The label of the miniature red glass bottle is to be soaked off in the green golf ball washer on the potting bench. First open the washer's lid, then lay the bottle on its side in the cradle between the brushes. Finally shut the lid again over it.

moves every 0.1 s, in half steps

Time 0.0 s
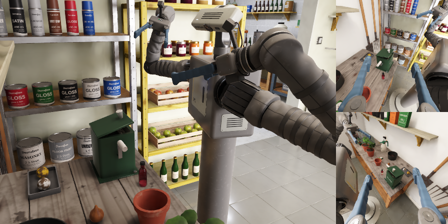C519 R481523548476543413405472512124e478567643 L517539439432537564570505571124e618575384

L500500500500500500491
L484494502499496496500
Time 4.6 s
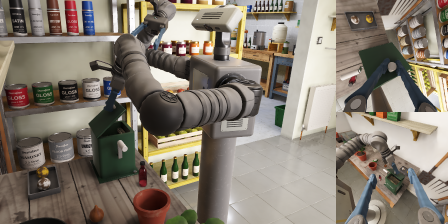C519 R474524517465551421406482530093e462545625 L445579485463586536499461592015e498550389

R492544355504522489500 L434468470534482469500
R495554360504522489494 L432476467531480468500
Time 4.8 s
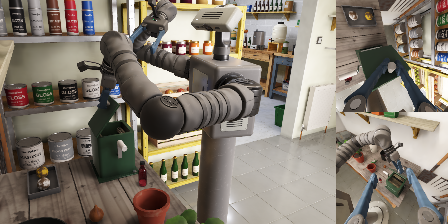C519 R474528506462553425408484536087e457539614 L440576483470585543491453588015e499553388

R500566366503522490500 L430486465528478468500
R506576374503522490493 L430494465527478466500
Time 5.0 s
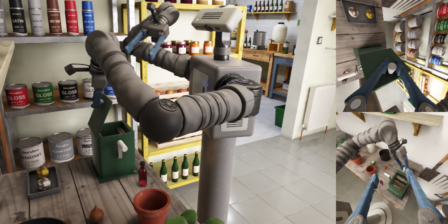C519 R473533495459555428410486541080e453534603 L434575480475584548482447583015e498554389

R515586382504522489500 L430504465524478466500
R520596391504522489494 L432510464522478466500
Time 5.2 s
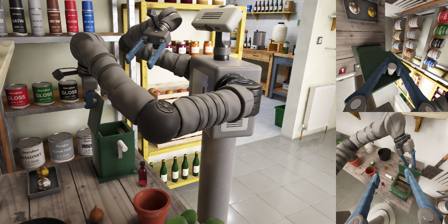C519 R474540486456558431412488547074e451530592 L429574478480582553471443577015e497556390

R524606403504524489500e488486360 L442514471518480471500
R530616414504522489493 L457514477511484479500
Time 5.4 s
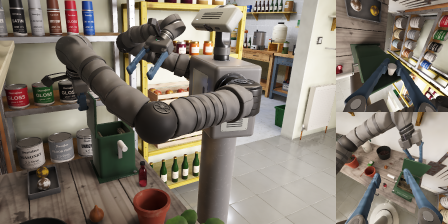C519 R476548478453560435415490552067e450528581 L424576475485581556462442573015e495557392

R534624426504522489500 L473510485506490488500
R536622439504520489500e510488389 L488506491
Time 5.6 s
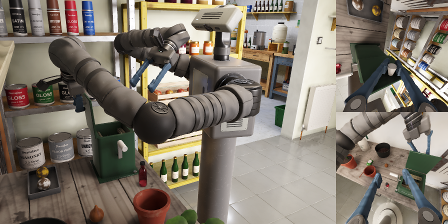C519 R479559472451562439418492557065e450528570 L422576474486581558458443570015e494557393

R528590461503516490500e521460436
R515550481e529432482
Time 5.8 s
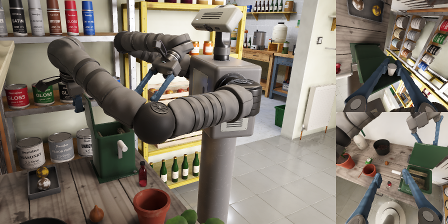C519 R481566468450564442421494561065e451526562 L422576474486581558458443570015e494557393

Re536418518
Re540414529
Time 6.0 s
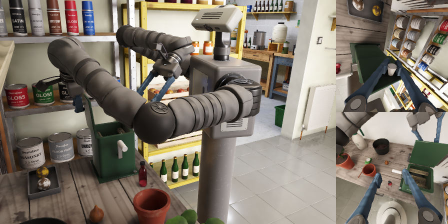C519 R481567468450564442422494562065e454520563 L422576474486581558458443570015e494557393

Re547412532
Re553412530
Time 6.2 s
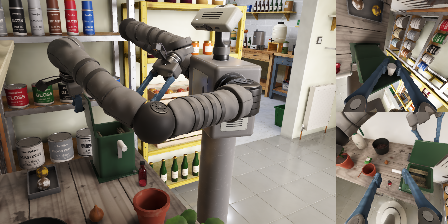C519 R481567468450564442422494562065e457512565 L422576474486581558458443570015e494557393

Re559412528
R502504499500500500495e562418518
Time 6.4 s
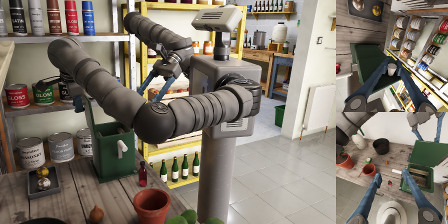C519 R482567468450564442421494562065e462505567 L422576474486581558458443570015e494557393

R511540489502506496500e548444471
R526584478504512492500e530480414
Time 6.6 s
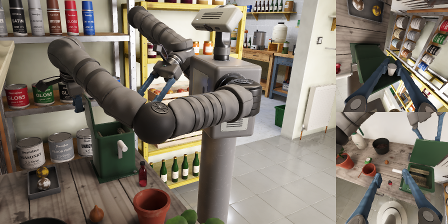C519 R482570467449565443422495563065e467499568 L422576474486581557458443570015e494557393

R535620470504518489500
R538636471506520488500
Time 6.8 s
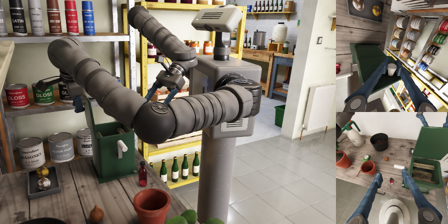C519 R485580465449567447426496567060e468499558 L422576474486581557458443570015e494557393

R535642473506522488500
R530642477506522488500
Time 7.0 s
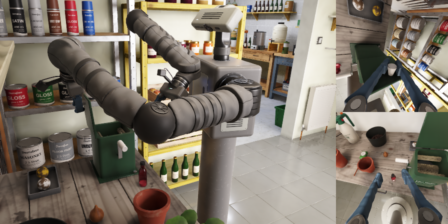C519 R488592463448570451430497571060e468503546 L422576474486581557458443570015e494557393

R521638484504522489500
R511628494504522489500
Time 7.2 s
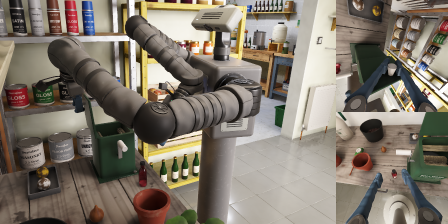C519 R490603461447572455434499576060e469509535 L422576474486581557458443570015e494557393

R500610500504522489500
R495590504506520488500e495556454
